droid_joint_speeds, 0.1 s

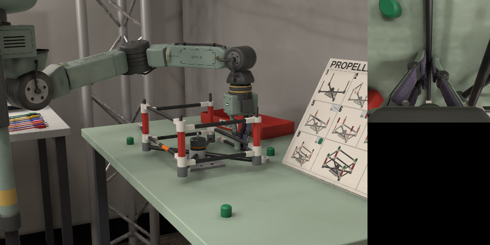R joints -7 100 92 81 -101 -89 29, 717 -327 18, 0 0 -100, -97 23 0, 9. Torso joints 579. Base. Camera -239 -1395 389, 57 80 -21, 81 -58 -3

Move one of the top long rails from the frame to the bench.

[-0.01, -0.02, 0.01, 0.01, 0.02, 0.02, 0.00, 0.83, 0.000, 0.000, 0.000, 0.00]
